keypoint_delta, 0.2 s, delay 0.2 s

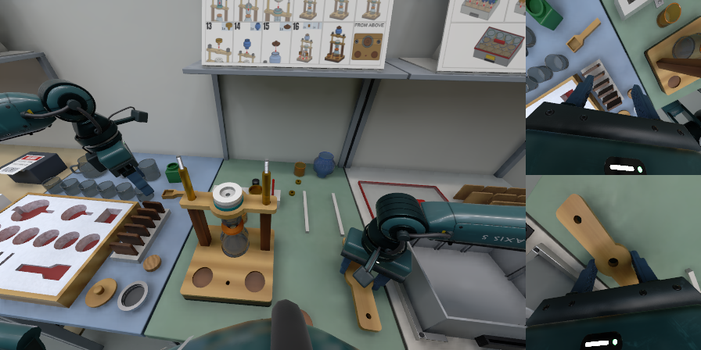R 221 460 202, 0 100 0, -86 1 51, 59. L -294 315 361, 16 98 13, 65 -1 -76, 68. Base. Head 6 39. Camera 1278, 0 63 78, 100 0 0

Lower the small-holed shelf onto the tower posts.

R499410502479500493518499508 L500500500
